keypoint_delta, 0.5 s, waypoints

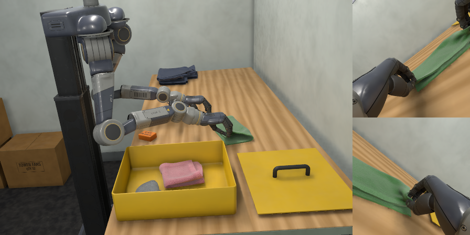R 166 597 1254, 50 87 4, 86 -50 6, 0, tips 16 42 123, 20 56 125, 4 53 125, -12 49 122, -28 51 110. L 104 602 1484, 53 85 -2, -85 53 4, 0, tips 14 -47 121, 21 -54 125, 4 -53 124, -13 -50 122, -27 -52 109. Base. Camera 639, -3 38 93, 100 8 0

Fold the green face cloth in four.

R491510493499500500499500500t501513495i500491497m501499499r500500500l500501500 L493509499495502500503497500t503495498i499507497m500501499r500499500l500498500 B500500500
